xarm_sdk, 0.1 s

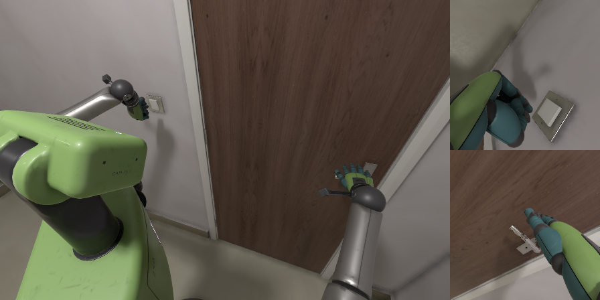R 760 48 1057, 32 13 -94, 58 76 30, 28, tips 56 104 75, 27 141 100, 5 153 102, -17 145 97, -40 120 88. L 154 687 1219, 62 70 -37, 55 -5 83, 0, tips 21 -44 80, 17 -48 125, 6 -44 74, -10 -40 66, -22 -39 60. Camera 202 -253 1670, 25 73 -64, 94 -35 -4
right.set_servo_cartesian([760.4, 48.5, 1056.6, 162.1, 9.8, 139.4])
right.set_gripper_position(252)
right.move_thumb(55.7, 103.6, 74.9)
right.move_index(26.8, 140.7, 100.5)
right.move_middle(4.7, 153.4, 102.3)
right.move_ring(-17.3, 144.7, 97.3)
right.move_little(-39.6, 120.4, 88.4)
left.set_servo_cartesian([153.6, 686.9, 1219.2, 113.8, -24.6, 128.1])
left.set_gripper_position(0)
left.move_thumb(21.1, -44.2, 80.5)
left.move_index(17.1, -48.3, 124.6)
left.move_middle(6.0, -43.5, 74.1)
left.move_ring(-9.8, -39.9, 66.1)
left.move_little(-22.4, -38.9, 59.6)

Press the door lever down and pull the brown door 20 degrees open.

right.set_servo_cartesian([764.8, 54.0, 1049.6, 162.1, 9.8, 139.4])
right.set_gripper_position(247)
right.move_thumb(55.6, 103.7, 74.8)
right.move_index(27.1, 143.4, 97.0)
right.move_middle(4.8, 153.3, 102.4)
right.move_ring(-17.2, 144.7, 97.2)
right.move_little(-39.9, 122.6, 85.3)
left.set_servo_cartesian([153.5, 686.9, 1219.1, 113.8, -24.8, 128.1])
left.move_thumb(21.4, -44.7, 81.2)
left.move_index(16.9, -48.8, 124.9)
left.move_middle(5.9, -43.5, 74.0)
left.move_ring(-9.9, -39.9, 66.3)
left.move_little(-22.3, -38.7, 59.8)
